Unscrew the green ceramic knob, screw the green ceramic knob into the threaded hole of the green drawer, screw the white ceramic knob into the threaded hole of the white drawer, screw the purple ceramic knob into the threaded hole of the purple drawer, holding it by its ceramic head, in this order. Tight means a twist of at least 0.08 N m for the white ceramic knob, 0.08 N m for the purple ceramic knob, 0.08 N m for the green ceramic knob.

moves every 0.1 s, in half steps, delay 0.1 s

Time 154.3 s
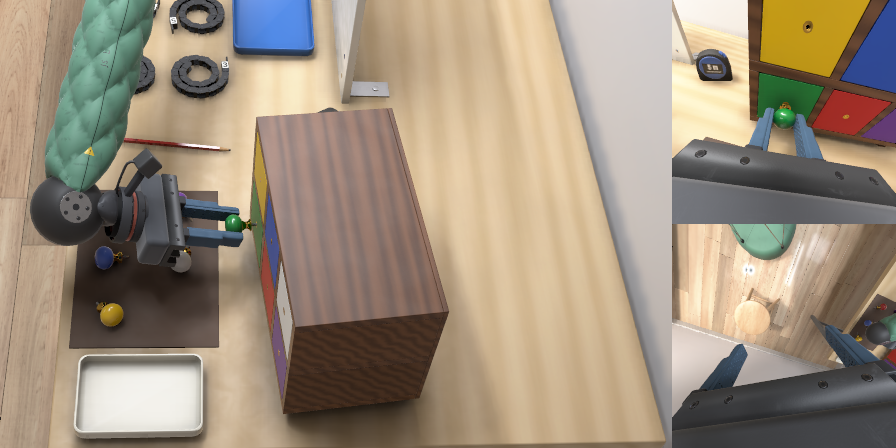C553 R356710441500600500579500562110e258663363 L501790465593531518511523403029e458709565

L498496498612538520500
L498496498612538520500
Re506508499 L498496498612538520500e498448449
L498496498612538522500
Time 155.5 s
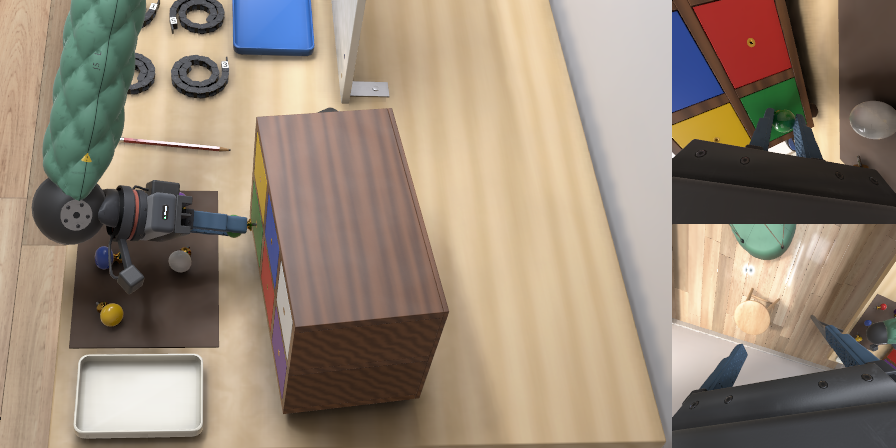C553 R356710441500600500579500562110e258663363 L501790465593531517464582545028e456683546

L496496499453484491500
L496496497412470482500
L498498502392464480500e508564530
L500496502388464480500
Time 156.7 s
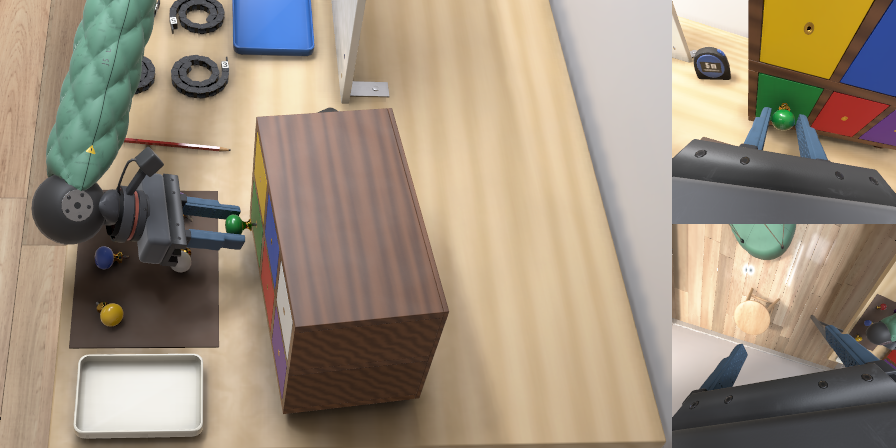C553 R356710441500600500579500562110e258663363 L501790464593531517524479405036e457714567

L498496500388462480500
L498496500390464480500e492548509
L498496502388464478500
L496496501390464478500e491544502
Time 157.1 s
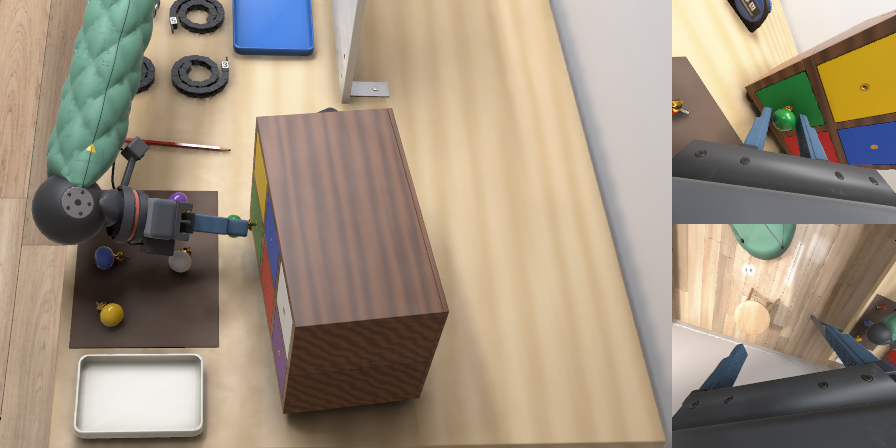C553 R356710441500600500579500562110e258663363 L501790464593531517535415461036e456724572

L496498501388462480500
L498494500392464480500
L498496502416472483500
L498496502447482489489e495522495
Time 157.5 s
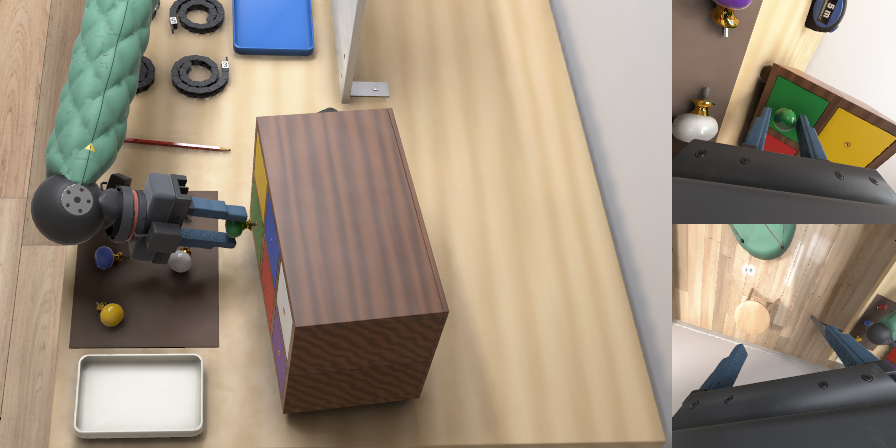C553 R356710441500600500579500562110e258663363 L501790464593531517523410538036e454733575

L498496500488496498500
L498496500532510504500
L496498499571524512500
L496498499598534518500e509468475
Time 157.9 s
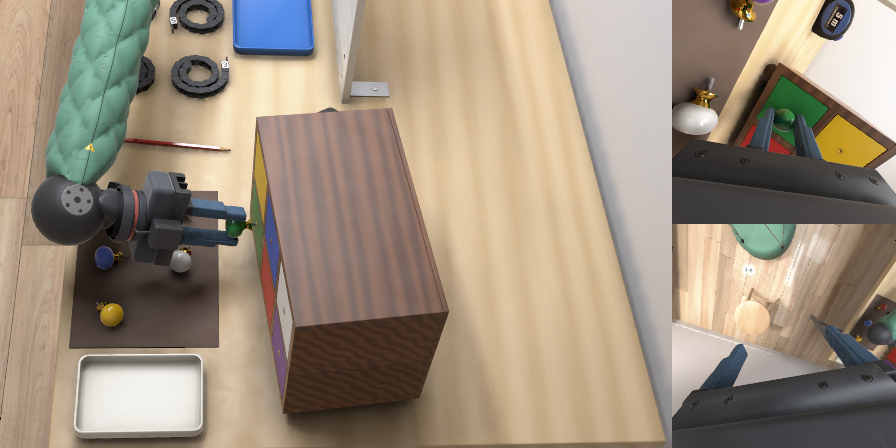C553 R356710441500600500579500562110e258663363 L501790464594531518527406521028e454731574

L498498500610538520500
L498498500614538521500e510458469
L498498500616538521500
L498496500612538520500
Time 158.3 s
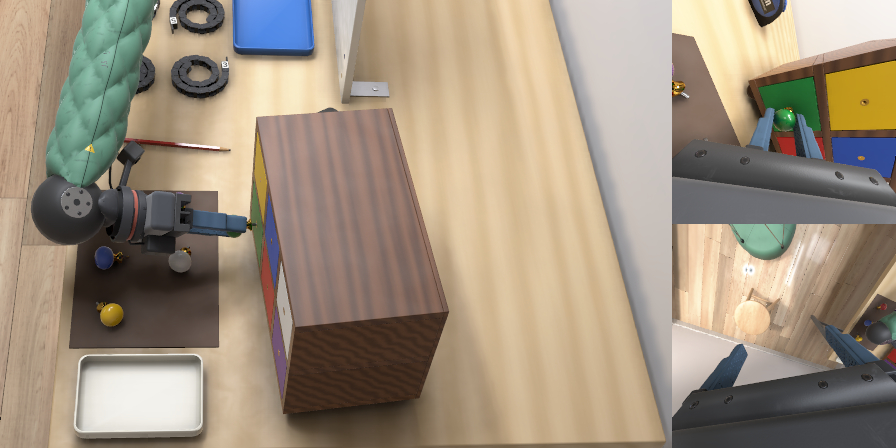C553 R356710441500600500579500562110e258663363 L501790464594531517535428440028e456721571

L496496499610538520500e507456465
L496496499612538520500
L496496499612538520500
L498494500610538520500
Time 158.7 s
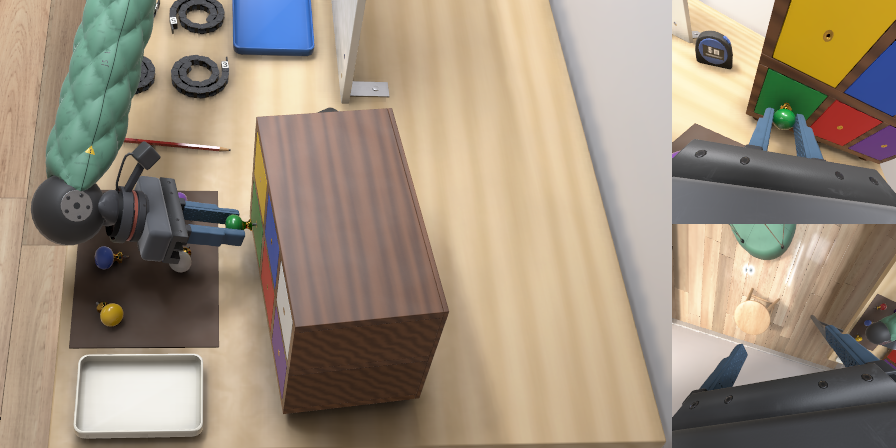C553 R356710441500600500579500562110e258663363 L501790464593531517521492403029e457714567

L500494498612538520500e503452456
L500494498612538520500
L498494498610538520500
Re506510499 L498496498610538520500e498450449
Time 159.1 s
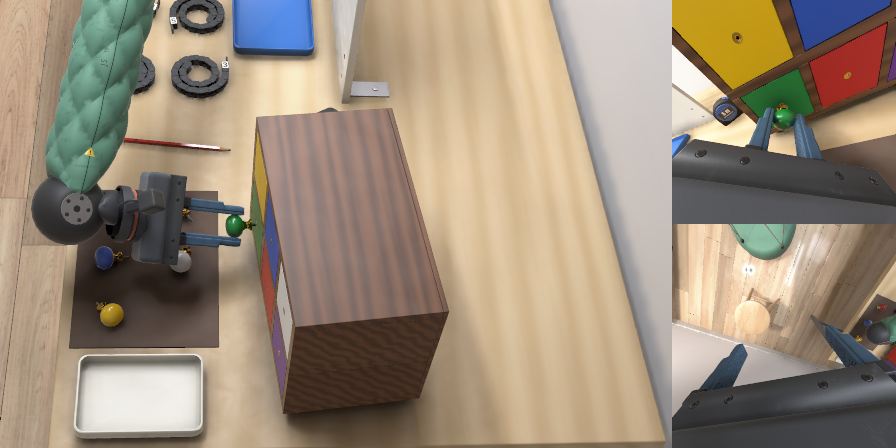C553 R356710441500600500579500562110e258663363 L501790465593531518491568427029e458704561

L498496498612538520500
L498496498612538522500
L498496498612538522500e490446437
L498496498598532518510
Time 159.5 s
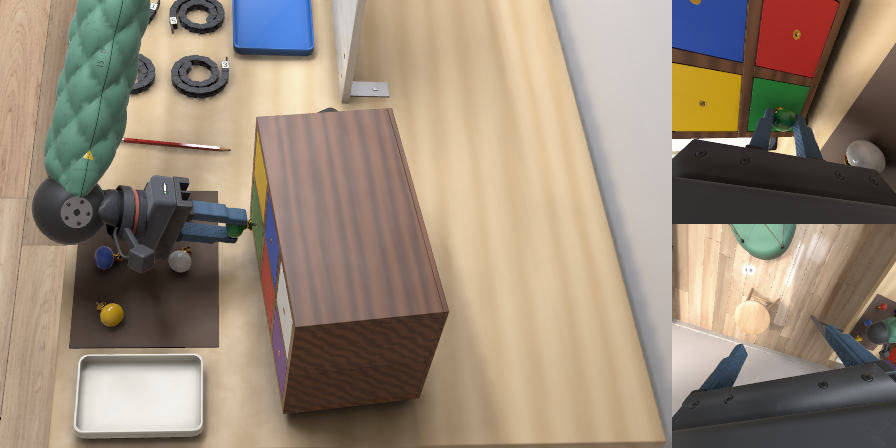C553 R356710441500600500579500562110e258663363 L501790465593531517468595504028e457692553

L496496497522508504508
L496496497437480489500
L498498502394466481500
L500496502388464478500e506566530
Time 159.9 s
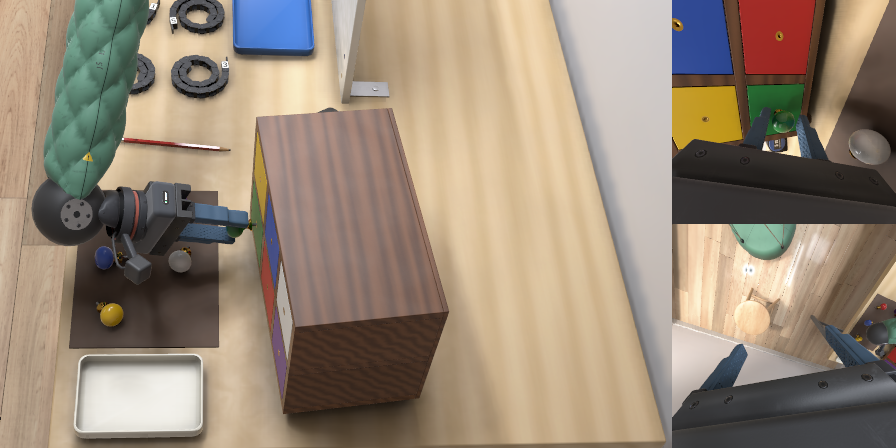C553 R356710441500600500579500562110e258663363 L501790464593532517469595490036e457692553

L498494502390464478500
L496494499388464478500
L496498499390464478500e500560520
L498496502386462477500
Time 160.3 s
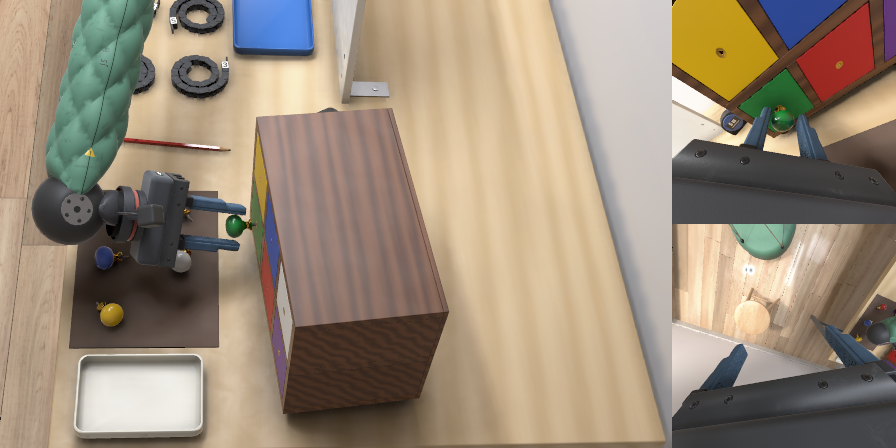C553 R356710441500600500579500562110e258663363 L501790464593531517496558418036e458704561

L498496500388464480500
L498496502388464480500e496550518
L498496502390464478500
L496496499388462478500
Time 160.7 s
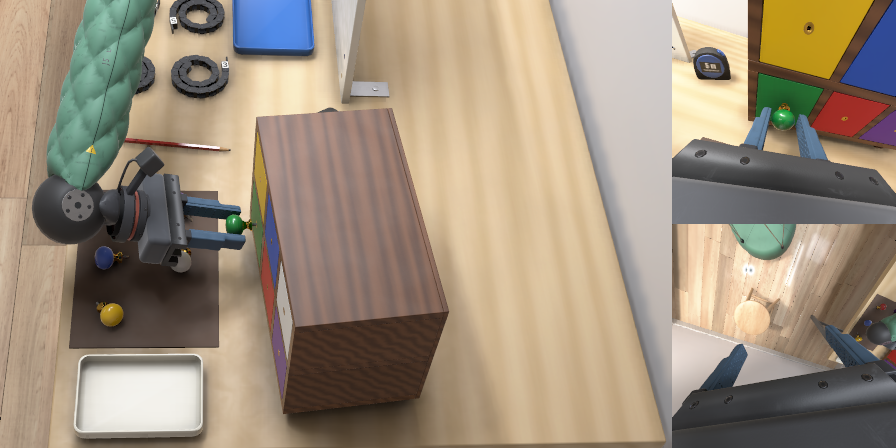C553 R356710441500600500579500562110e258663363 L501790464593532517521489403036e458712567

L498498502388462480500e493552505
L498496500388462480500
L498494500388464478500
L496496501388464478500e491550506
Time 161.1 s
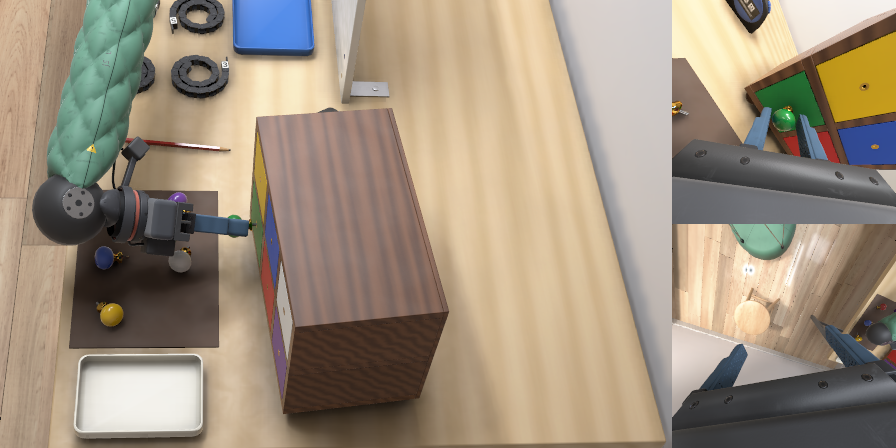C553 R356710441500600500579500562110e258663363 L501790464593531517536421451036e456722571

L496496501386462477500
L498496500394464481500
L498498500413472485500e492536500
L498496502445482489489
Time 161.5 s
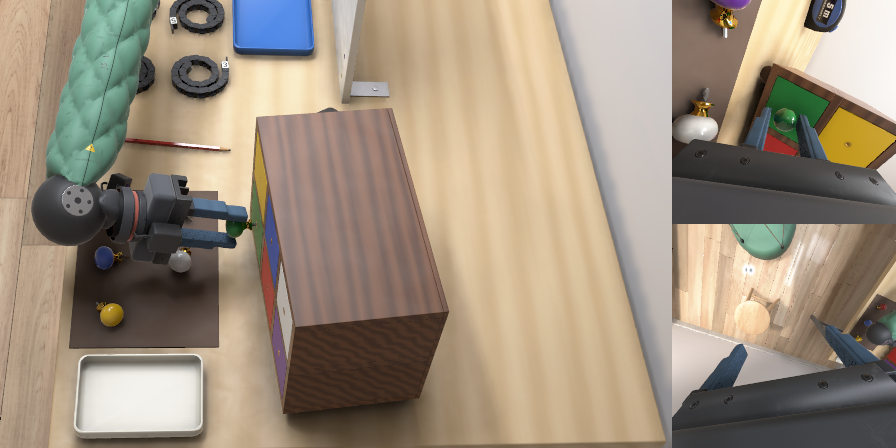C553 R356710441500600500579500562110e258663363 L501790464593532517523410537036e454733575

L496494499489496496500
L496496501532512504500
L498496500571524512500
L498498500598532518500e509466473
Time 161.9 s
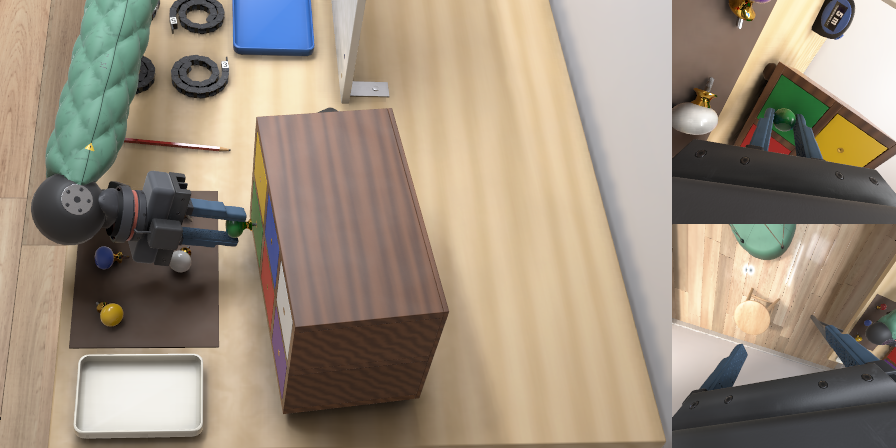C553 R356710441500600500579500562110e258663363 L501790464594531517525408530028e454732575

L498498500610536520500
L498498500612538520500
L498496500614538521500e509462467
L498496500610536520500
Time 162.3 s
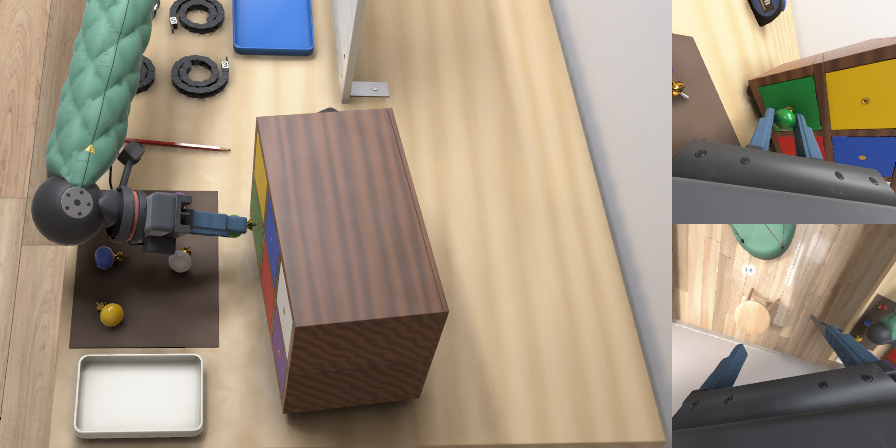C553 R356710441500600500579500562110e258663363 L501790464594531517535429439028e456722571

L498494500610536520500e507458465
L498494500612538520500
L498494500612538520500e506452462
L498494500610538520500
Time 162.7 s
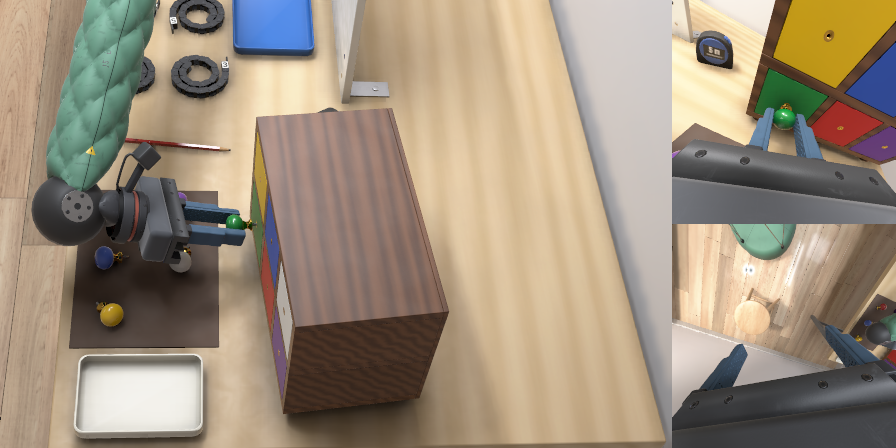C553 R356710441500600500579500562110e258663363 L501790465593531518518503402029e458712566

L498494498610538520500
L498494498614540521500e501454453
L498494498612538520500
L499496496612538522500
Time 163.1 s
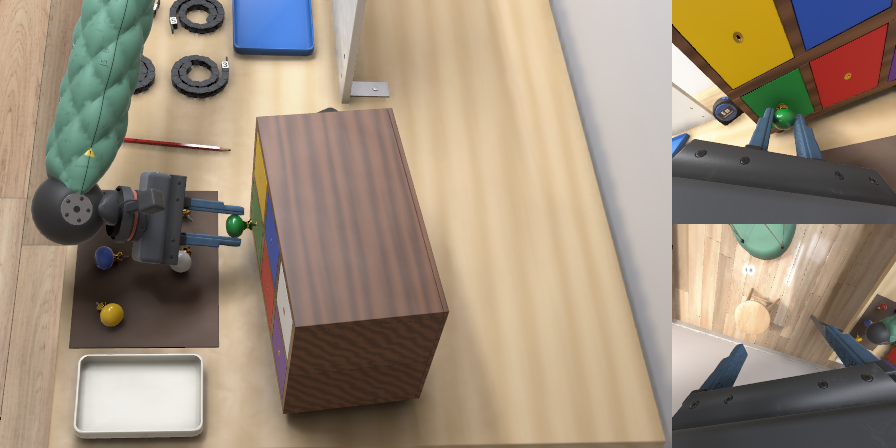C553 R356710441500600500579500562110e258663363 L501790465594531518488575435029e458701559

L499496496612538522500e495448442
L498496498610538522500
L498496498610538520500
L498496498602536518500
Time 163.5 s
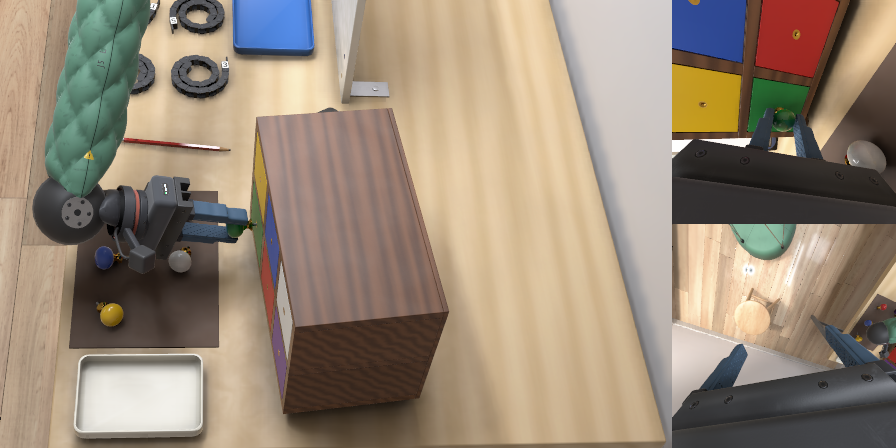C553 R356710441500600500579500562110e258664363 L501790465593531518468595504028e457692553

L496496497567524513500
L496496497524508505500
hold
hold
